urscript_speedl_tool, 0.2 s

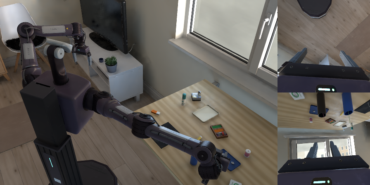R 358 965 762, 47 44 76, -85 0 52, 40. L -402 961 1553, 0 100 0, -92 0 40, 110. Base. Camera 1976, -1 62 78, 100 1 0

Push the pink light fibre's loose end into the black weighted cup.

speedl(in_tool([-0.016, 0.000, -0.044, 0.00, 0.00, 0.00]), a=5) # right
rq_move(162) # right
speedl(in_tool([0.000, 0.000, 0.000, 0.00, 0.00, 0.00]), a=5) # left
rq_move(0) # left
set_base([0.000, 0.000, 0.00])
